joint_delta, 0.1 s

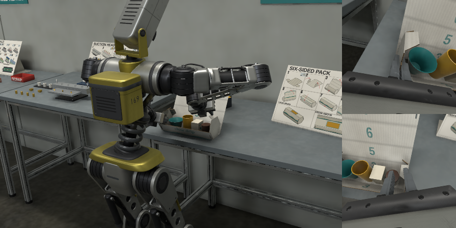R joints 87 42 -121 138 10 -81 93, 407 -116 930, 78 12 -61, 29 -94 19, 22. L joints 67 38 -122 126 -15 -91 116, 410 137 856, 88 1 -47, 1 -100 0, 1. Torso joints 430. Base. Camera -1103 -960 1545, 77 54 -33, 55 -83 -6

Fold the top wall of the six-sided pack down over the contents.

R587497504471626594396524 L501499498499501501502499 B500500500
